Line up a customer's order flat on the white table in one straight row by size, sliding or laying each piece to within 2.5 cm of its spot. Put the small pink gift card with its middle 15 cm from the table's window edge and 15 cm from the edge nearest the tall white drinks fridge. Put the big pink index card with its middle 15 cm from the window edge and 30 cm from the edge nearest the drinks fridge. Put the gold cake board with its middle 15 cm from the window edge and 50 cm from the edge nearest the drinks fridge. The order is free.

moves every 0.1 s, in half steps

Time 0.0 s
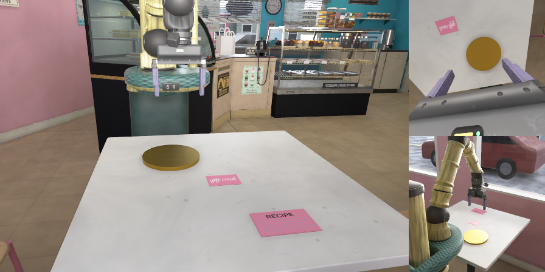C520 R485540441501600500402501482110e469423492

R500500500500500500460
R509510492497500500460
R526526481496500498460
R541546468490500498460
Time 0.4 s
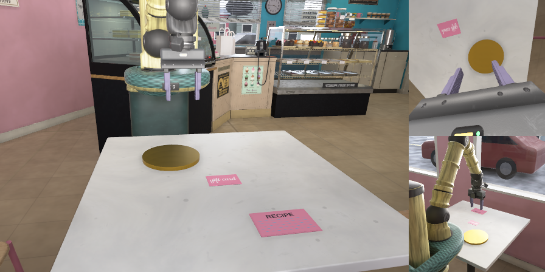C520 R489544438501600498402501482056e471425490

R553562458482500497460
R559570455476500497469
R561572454473500496500
R561574451472500495500
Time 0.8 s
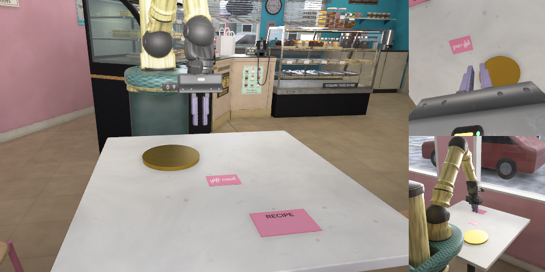C520 R501559428504598481402500482014e482434481

R559574452471500493500
R558574454472500495500
R556572455476500497500
R547560463485500497500
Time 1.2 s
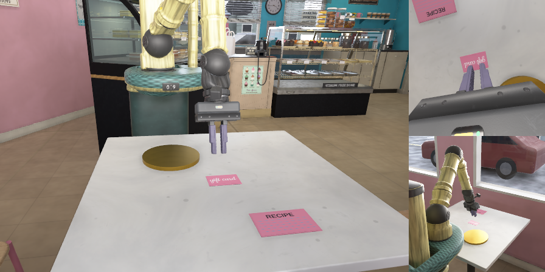C520 R514575418507593464402500482014e499448475

R530542474
R515522487
R506508495
hold
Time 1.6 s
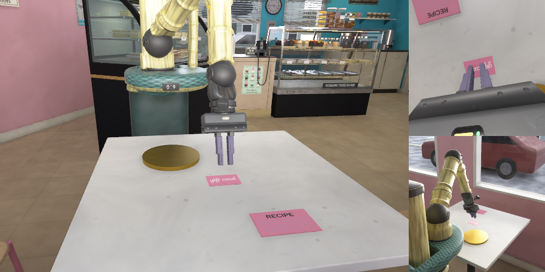C520 R517579416507593463402500482014e503455473

hold
hold
hold
R500516500
R500534500
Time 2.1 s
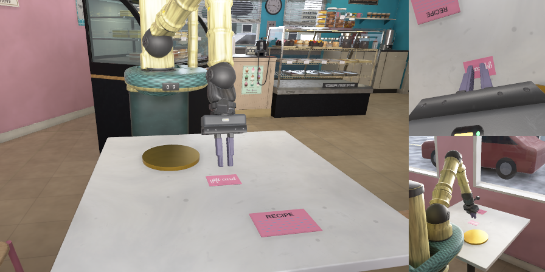C520 R517582416507592463402500482014e504456472

R500548500
R501548502
R500538503
R500524500
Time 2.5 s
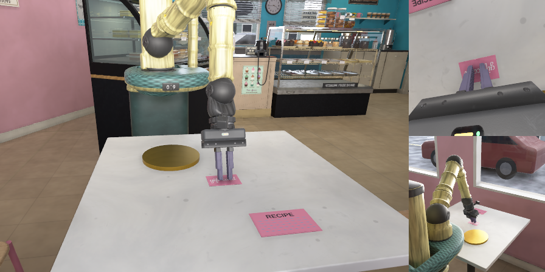C520 R517590416507592462402500482014e506463469

R500512500
R498512501500500500500
hold
hold
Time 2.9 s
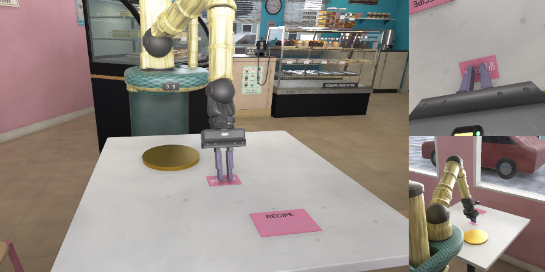C520 R517590416507592462402500482014e506464468

R492510494
R486508486
R474508472
R463508463
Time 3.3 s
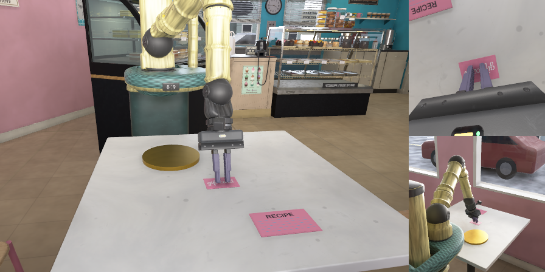C520 R513590411507592462402500482014e503464466

R448508455
R449508446498500501500
R452508441
R451508442
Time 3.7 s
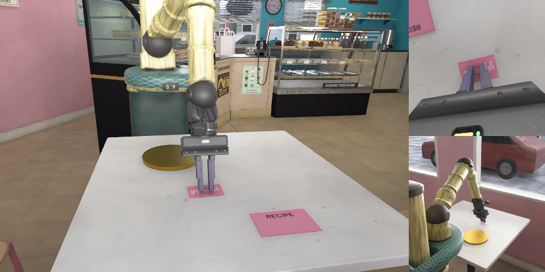C520 R503590400507592461402500482014e493466459

R450508441
R445508439497500500500
R441508437
R440508436497500500500
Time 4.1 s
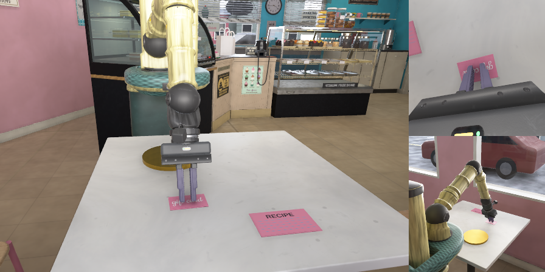C520 R492590387508591460402500482015e480469453

R443508439
R445508442497500500500
R444508440
R448508442497500500500
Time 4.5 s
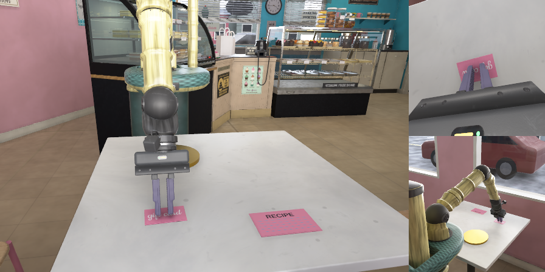C520 R481590375508590458402500482015e468475448

R454508449496500501500
R462508461496500501500
R474508475497500500500
R484508485
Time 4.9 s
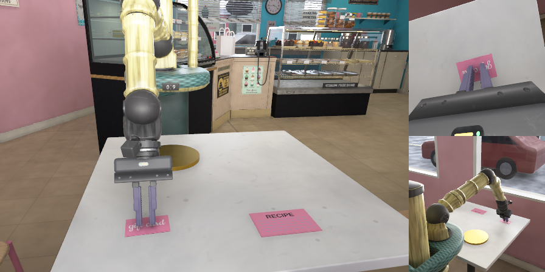C520 R474590367508589455402500482015e460480446

R494508492
hold
R497508500
hold
R498504501
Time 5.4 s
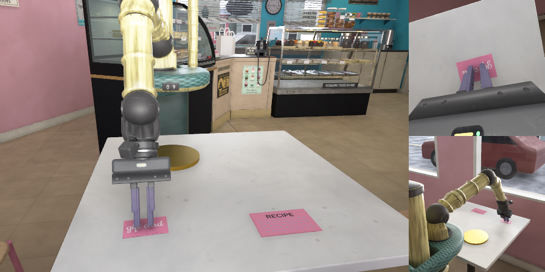C520 R474590366508589455402500482015e459480446

R500486500
R506464500
R527450501
R551452504
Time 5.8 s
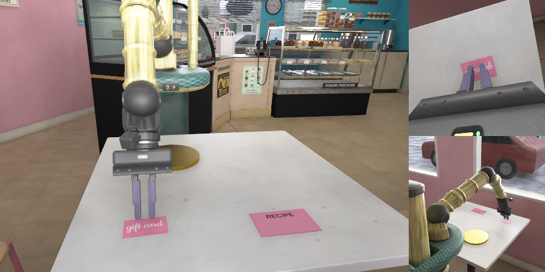C520 R476584366508589455402500482014e461476447

R577464508497500500500
R593474510
R599484508
R593494502
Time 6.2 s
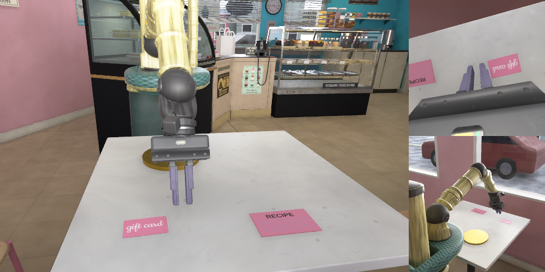C520 R495578368508589455402500482014e476472451

R596496502497500500500
R600498504
R603502504497500500500
R602506503
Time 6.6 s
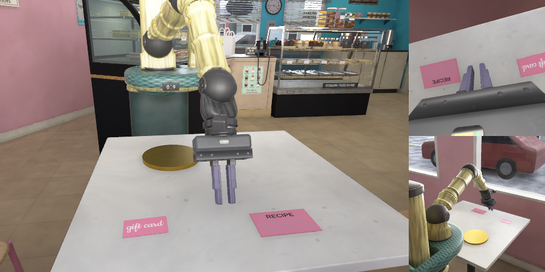C520 R516578369508588453402500482014e491477454

R602508503
R600510507497500500500
R593514508
R585518507
